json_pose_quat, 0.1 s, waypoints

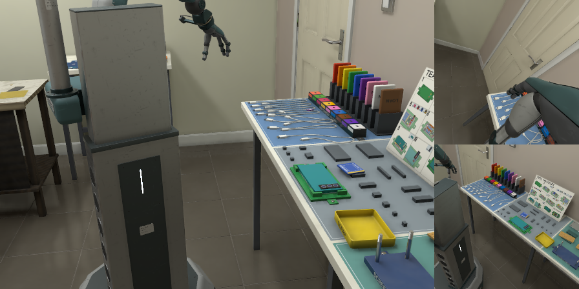R 241 -467 246, 2 1 -100, 30 -95 0, 96, tips 15 -12 123, 21 106 124, 4 106 125. Base. Camera -1303 312 573, 82 -41 -38, -46 -89 -3
{"arm": {"position": [0.241, -0.467, 0.246], "rotation": [0.002, -0.989, -0.150, -0.012], "gripper": 0.096, "thumb": [0.015, -0.012, 0.123], "index": [0.021, 0.106, 0.124], "middle": [0.004, 0.106, 0.125]}, "base": [0.000, 0.000, 0.000]}

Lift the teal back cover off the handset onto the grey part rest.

{"arm": {"position": [0.240, -0.467, 0.246]}, "base": [-0.045, 0.002, -0.076]}
